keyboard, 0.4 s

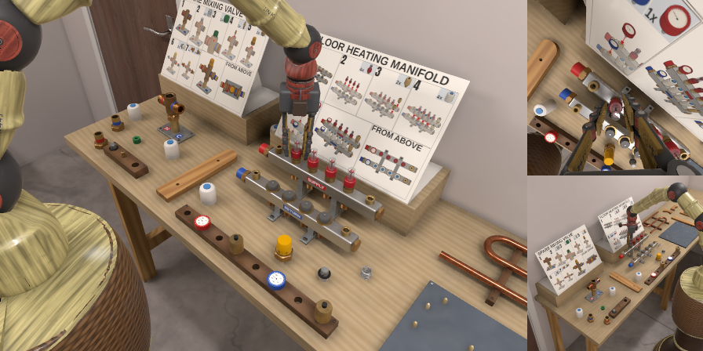R 83 611 823, 0 100 0, 100 0 -2, 33. Base. Camera 760, 0 65 76, 100 0 0

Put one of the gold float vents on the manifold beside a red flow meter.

> r15
